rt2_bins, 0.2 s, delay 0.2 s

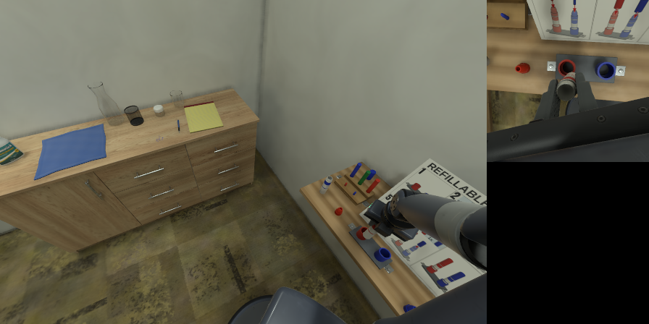R 460 5 133, 31 -6 -95, -17 -99 0, 24. Base. Camera 4 199 732, 54 38 -75, 58 -81 0

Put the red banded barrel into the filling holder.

0 134 129 126 128 128 128 255 128 128 128
